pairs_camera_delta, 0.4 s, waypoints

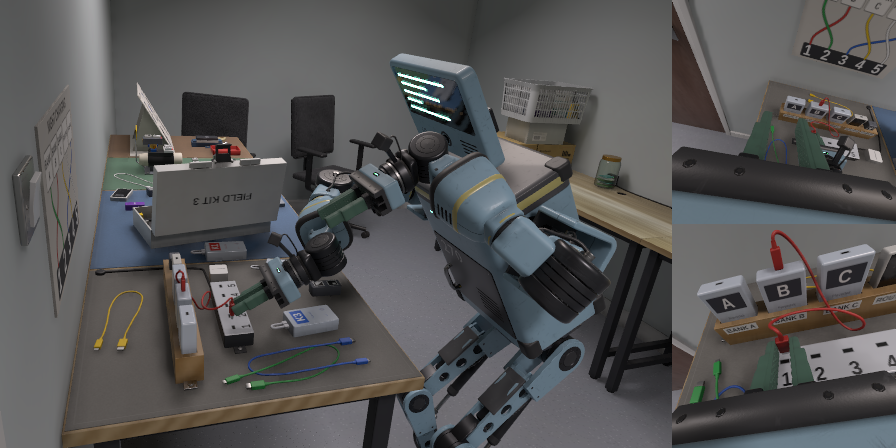R -199 166 1072, -86 49 -13, -35 -37 86, 15. L -12 -14 915, -86 50 -13, -35 -37 86, 30. Base. Camera 630, 9 -93 -35

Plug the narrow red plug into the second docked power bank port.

R: position x=+3 y=+7 z=+0 rotation rx=+0.0 ry=-0.5 rz=-0.2 grip=-15 | L: position x=+0 y=+0 z=+0 rotation rx=+0.0 ry=-0.1 rz=-0.1 | base forward=+0 left=+0 turn_left=+0.0
